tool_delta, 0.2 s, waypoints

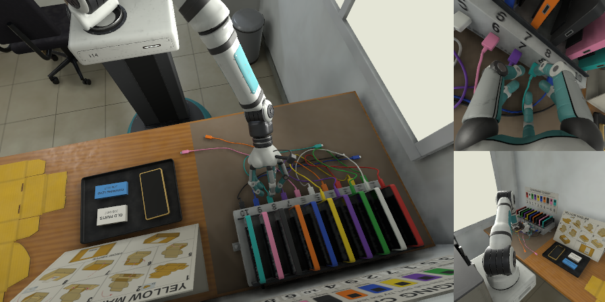R 121 740 176, 15 62 -77, -97 24 0, 43, tips 0 -26 147, 25 -8 147, 16 22 146, -23 26 144, -27 -9 146. Base. Camera 1599, -2 92 39, 100 2 0

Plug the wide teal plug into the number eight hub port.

R507498492500500500499t500500500i500500500m500499500r499499502l501501500 B500500500
